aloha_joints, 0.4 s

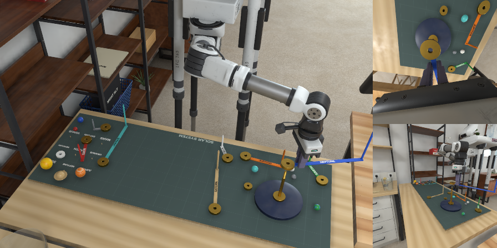R joints -5 112 -102 81 -66 83 149, 653 414 198, 1 0 -100, -92 -39 -1, 11. Torso joints 641. Base. Camera 1542 305 1086, -72 -21 -66, -29 96 0
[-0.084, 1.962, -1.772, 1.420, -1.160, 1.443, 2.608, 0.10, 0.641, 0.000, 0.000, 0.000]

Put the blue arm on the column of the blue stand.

[-0.085, 1.939, -1.789, 1.427, -1.173, 1.423, 2.610, 0.00, 0.641, 0.000, 0.000, 0.000]
